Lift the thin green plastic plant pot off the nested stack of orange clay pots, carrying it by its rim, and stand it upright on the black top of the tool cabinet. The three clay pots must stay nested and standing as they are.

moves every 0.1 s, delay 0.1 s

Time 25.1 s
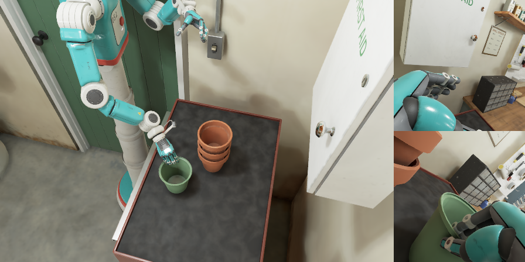C553 R482733390537589474538460416000t511524583i514534583m503531582r491529580l481532573e420676418 L495640441468528409408514537063t510508581i514431582m503430583r492430580l481431568e461668509

Rt498511496i500495498r501498499
hold
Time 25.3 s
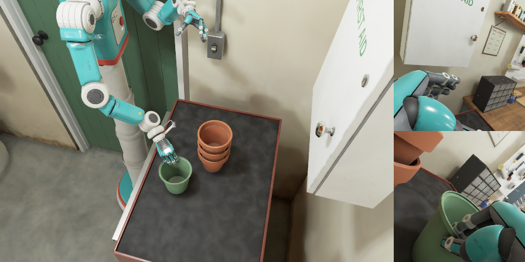C553 R482733390537589474538460416000t511524583i514534583m503531582r491529581l481532573e420676418 L495640441468528409408514537063t510508581i514431582m503430583r492430580l481431568e461668509

hold
Rt499506498i499498499r500499500l498500500
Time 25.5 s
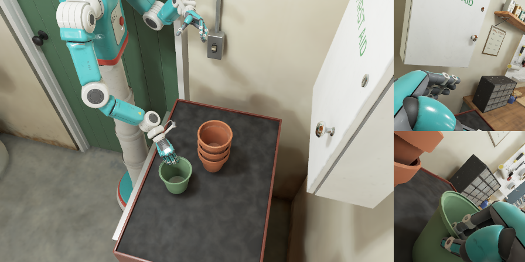C553 R482733390537589474538460416000t511524583i515534583m503531582r491529580l481532573e420676418 L495640441468528409408514537063t510508581i514431582m503430583r492430580l481431568e461668509

Rt500501500i500501500r499500500l500499500
Rt500498500i500503501m500502500r500503500l499502500
Rt500497500i500506501m500505500r500504500l500504501
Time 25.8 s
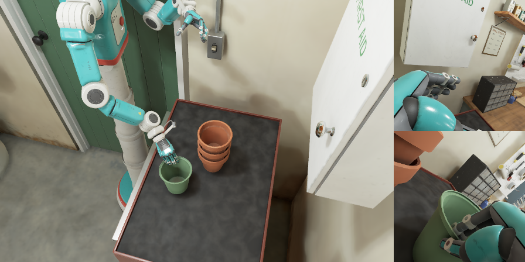C553 R482733390537589474538460416001t511522583i514534583m503531582r491529581l481532573e420676418 L495640441468528409408514537063t510508581i514431582m503430583r492430580l481431568e461668509

Rt500491499i500513500m500512500r500513500l500512501
R499499501t499493499i500513500m500511501l500515499
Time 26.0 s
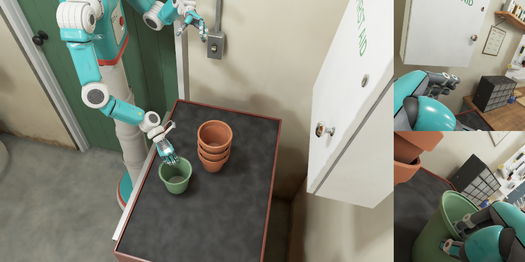C553 R482733390537589474538460416005t511521583i514537584m503534582r491532581l482534574e421676418 L495640441468528409408514537063t510508581i514431582m503430583r492430580l481431568e461668509

Rt499497499i500506498l500510499
Rm500504501r501506500l500505498
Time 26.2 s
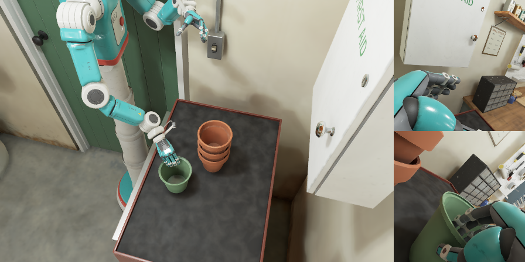C553 R482733390537589474538460416019t510515582i514546584m503542582r491541581l482543574e421676418 L495640441468528410408514537063t510508581i514431582m503430583r492430580l481431568e461668509

Ri500498499m500502500l500503499
Rt500501500l500501499
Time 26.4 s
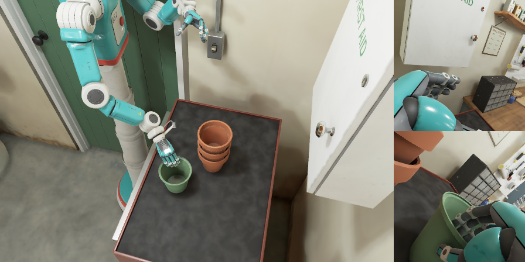C553 R482733390537589474538460416019t510516582i514546583m503544583r491544581l482546573e421676418 L495640441468528409408514537063t510508581i514431582m503430583r492430580l481431568e461668509

R499496501t500489500i500511500m500512500r500512500l500511500
R498492502t500478500i500522500m500520501r500522500l499520496
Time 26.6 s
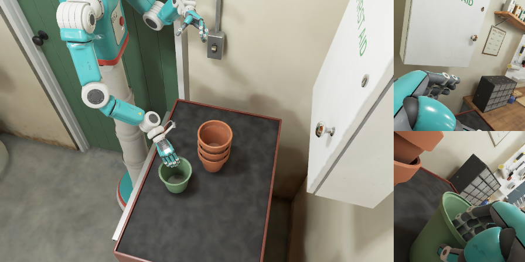C553 R482733390537589474538460416020t510516582i514545583m503545583r492546581l482547572e421676418 L495640441468528409408514537063t510508581i514431582m503430583r492430580l481431568e461668509

R497486504t500478499i500522499m500522500r500521500l499518495
R496481506r500514499l500511496
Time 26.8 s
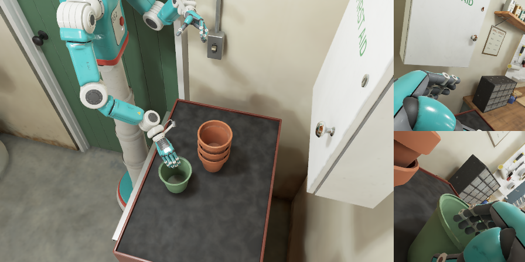C553 R482731390537589474538460416049t510501583i514561583m502560584r491561581l481561571e419676417 L495640441468528409408514537063t510508581i514431582m503430583r492430580l481431568e461668509

R493476509
R491471513
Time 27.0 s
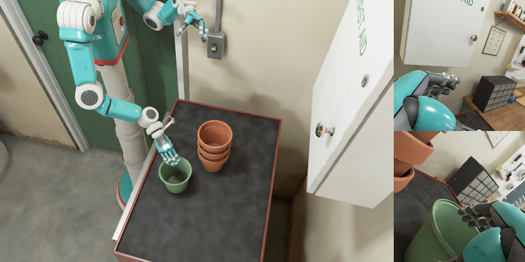C553 R481727392537589474538460416063t510493581i514569582m502568583r491569581l481568568e416676416 L495640441468528409408514537063t510508581i514431582m503430583r492430580l481431568e461668509

R489470517l500501500
R487472520
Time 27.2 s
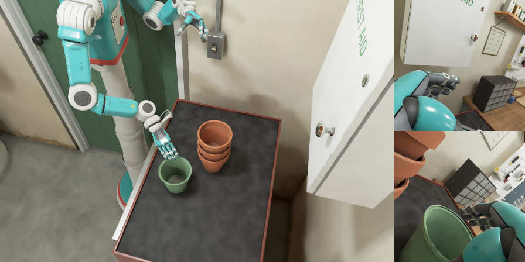C553 R479721394537589474538460416063t510492581i514569582m502569583r491570580l481568568e412675414 L495640441468528410408514537063t510508581i514431582m503430583r492430580l481431568e461668509

R487476519
R490483516
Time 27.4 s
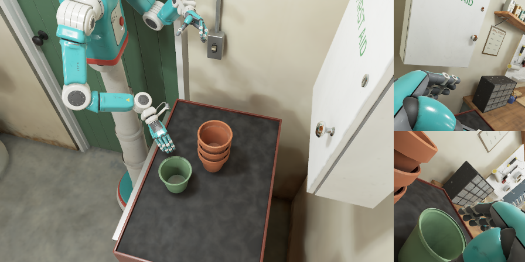C553 R476715398537589474538460416063t510492581i514569582m502569583r491570580l481568568e408674414 L495640441468528409408514537063t510508581i514431582m503430583r492430580l481431568e461668509

R493490510e496498498
hold
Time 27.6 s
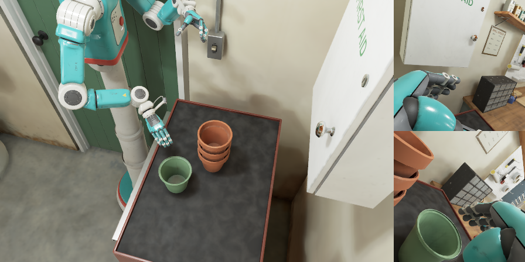C553 R475712401537589474538460416063t510492581i514569582m502569583r491570580l481568568e405673414 L495640441468528409408514537063t510508581i514431582m503430583r492430580l481431568e461668509

R499499502
hold
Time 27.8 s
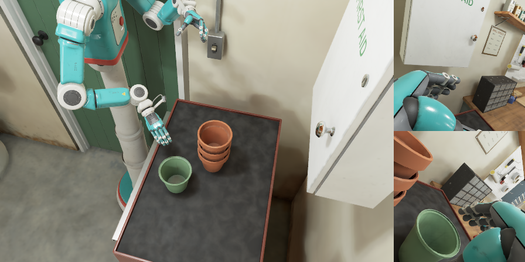C553 R474712401537589474538460416063t510492581i514569582m502569583r491570580l481568568e405673413 L495640441468528409408514537063t510508581i514431582m503430583r492430580l481431568e461668509

R499499502
hold
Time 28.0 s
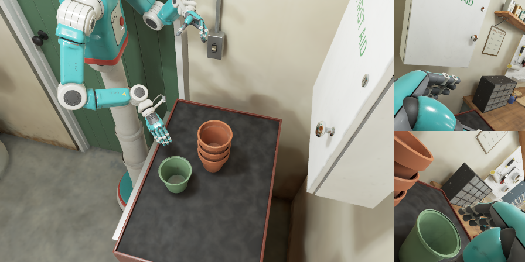C553 R475712401537589474538460416063t510492581i514569582m502569583r491570580l481568568e405673413 L495640441468528410408514537063t510508581i514431582m503430583r492430580l481431568e461668509

hold
hold
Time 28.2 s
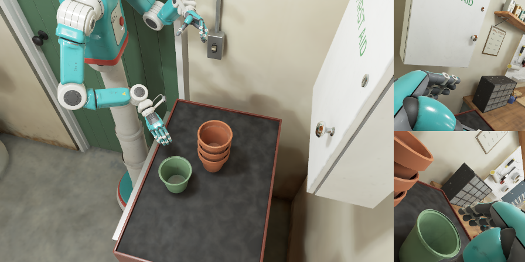C553 R474712402537589474538460416063t510492581i514569582m502569583r491570580l481568568e405673413 L495640441468528409408514537063t510508581i514431582m503430583r492430580l481431568e461668509

hold
hold
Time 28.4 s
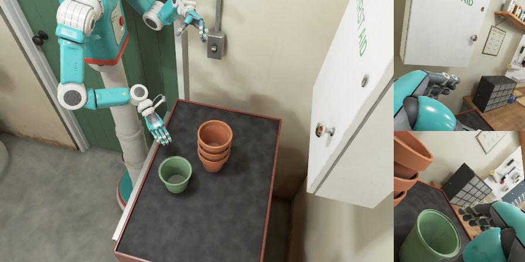C553 R474712402537589474538460416063t510492581i514569582m502569583r491570580l481568568e405673413 L495640441468528409408514537063t510508581i514431582m503430583r492430580l481431568e461668509

hold
hold
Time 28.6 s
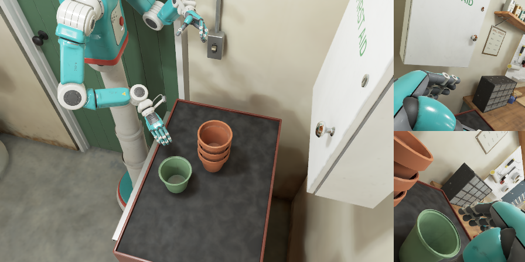C553 R474712402537589474538460416063t510492581i514569582m502569583r491570580l481568568e405673413 L495640441468528409408514537063t510508581i514431582m503430583r492430580l481431568e461668509

done
